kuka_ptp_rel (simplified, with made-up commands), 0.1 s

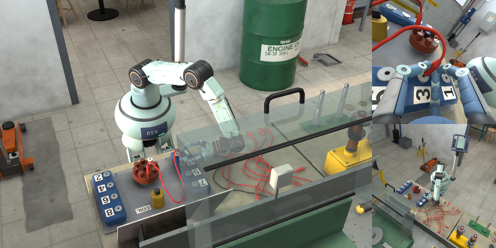R joints -27 58 86 -44 99 -107, 388 31 105, -32 -91 -25, -94 34 -1, 11, tips 0 -16 147, 5 11 144, -9 9 142. Torso joints 282. Base. Camera 1617 -423 1280, -74 29 -60, 38 92 -3

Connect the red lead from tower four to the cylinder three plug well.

PTP_REL {A1 0.11, A2 0.27, A3 -0.75, A4 -0.15, A5 0.30, A6 -0.39}
GRIP(0.0)
SET_thumb({thumb_x 0.0, thumb_y 1.0, thumb_z -0.9})
SET_index({index_x -1.2, index_y -1.2, index_z -1.2})
SET_middle({middle_x 1.9, middle_y -0.9, middle_z -0.9})
